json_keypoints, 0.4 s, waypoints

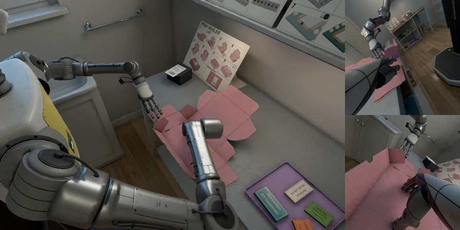R 570 -32 817, 1 0 -100, 13 99 0, 86, tips 10 1 134, 25 104 135, 7 103 134, -11 105 131. L 492 297 813, 1 -9 -100, -1 100 -9, 39, tips 30 -105 101, 29 -155 104, 5 -166 110, -19 -156 105. Base. Camera 212 -545 1637, 32 63 -71, 86 -51 -7
{"right": {"points": [569.3, -32.8, 937.2, 563.7, -85.0, 817.0, 577.3, 20.1, 817.4], "thumb": [10.5, 0.9, 133.6], "index": [25.0, 103.5, 135.4], "middle": [6.9, 102.7, 134.1], "ring": [-11.3, 105.4, 131.3]}, "left": {"points": [491.1, 308.7, 932.3, 491.9, 327.1, 810.0, 492.2, 267.9, 815.6], "thumb": [30.4, -104.7, 101.1], "index": [29.1, -154.9, 104.4], "middle": [4.8, -165.7, 110.4], "ring": [-18.8, -156.2, 104.9]}, "base": [0.0, 0.0, 0.000]}

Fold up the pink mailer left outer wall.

{"right": {"points": [569.5, -34.0, 927.3, 562.3, -88.5, 807.6, 576.5, 19.2, 807.1], "thumb": [9.5, -1.5, 133.8], "index": [25.0, 103.3, 135.3], "middle": [6.9, 104.4, 135.0], "ring": [-11.3, 105.3, 131.3]}, "left": {"points": [469.5, 403.6, 920.7, 468.9, 423.2, 798.6, 469.9, 363.7, 803.6], "thumb": [30.1, -104.5, 101.5], "index": [29.1, -155.0, 104.3], "middle": [4.8, -165.6, 110.5]}, "base": [0.0, 0.1, 0.000]}
